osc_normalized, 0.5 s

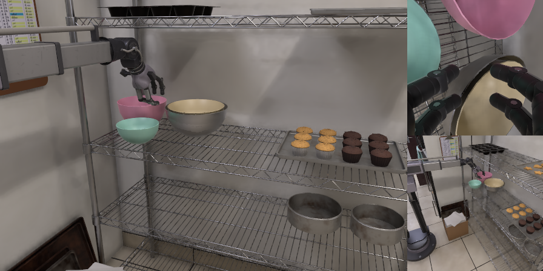R 131 942 161, 6 63 -78, 7 78 63, 32, tips 19 -24 147, 18 24 147, -18 24 147, -18 -24 146. Camera 783 -200 448, -35 88 -32, 93 37 -1

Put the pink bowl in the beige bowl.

[-0.645, 0.040, -0.035, -0.057, 0.004, 0.177, 0.49, 0.000, 0.000, 0.000, 0.000, 0.000, 0.000, 0.000, 0.000, 0.000, 0.000, 0.000, 0.000]
